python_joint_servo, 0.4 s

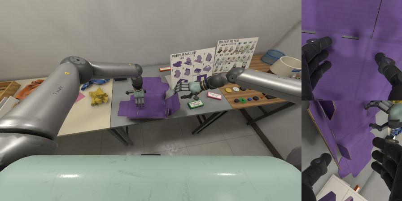R joints 85 63 -106 101 -34 23 55, 552 -199 1003, 16 70 -70, 16 68 72, 67, tips 0 -44 145, 23 41 147, 0 41 147, -23 41 147. L joints 85 10 -120 66 -60 10 -28, 588 84 861, -4 -2 -100, 100 5 -4, 77, tips 0 48 146, 23 -40 148, 0 -46 147, -23 -43 147. Torso joints 837. Base. Head 0 56. Camera 128 -3 1551, 56 0 -83, 0 -100 0
right.servo_j([1.484, 1.106, -1.844, 1.759, -0.599, 0.398, 0.963])
right.gripper.move(0.067)
right.move_thumb(0.000, -0.044, 0.145)
right.move_index(0.023, 0.041, 0.147)
right.move_middle(0.000, 0.041, 0.147)
right.move_ring(-0.023, 0.041, 0.147)
left.servo_j([1.491, 0.171, -2.095, 1.147, -1.045, 0.175, -0.482])
left.gripper.move(0.077)
left.move_thumb(0.000, 0.048, 0.146)
left.move_index(0.023, -0.040, 0.148)
left.move_middle(0.000, -0.046, 0.147)
left.move_ring(-0.023, -0.043, 0.147)
torso.move(0.837)
base.move(0.000, 0.000, 0.000)
head.move(0.003, 0.976)

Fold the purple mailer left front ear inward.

right.servo_j([1.686, 0.795, -1.973, 1.576, -0.871, 0.572, 0.696])
right.move_thumb(0.000, -0.043, 0.145)
left.servo_j([1.521, 0.325, -1.929, 1.253, -1.188, 0.309, -0.208])
left.gripper.move(0.072)
left.move_thumb(0.000, 0.046, 0.145)
left.move_index(0.023, -0.043, 0.146)
left.move_middle(0.000, -0.043, 0.147)
